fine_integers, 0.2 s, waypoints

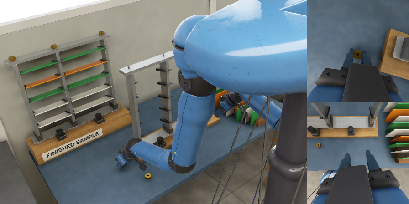R 416 -234 200, 58 -3 -81, 13 -98 13, 48. L 584 260 28, 57 8 -82, 14 -99 0, 28. Base. Camera -483 733 1074, 72 -46 -52, -58 -81 -7
41555,-23415,19984,29003,2476,9276,4850,58388,26013,2764,-29455,-2075,-9272,2772,0,0,0

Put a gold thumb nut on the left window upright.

41533,-23424,19996,29049,2541,9159,4850,59278,22069,11126,-29648,-983,-9267,0,15,-53,6
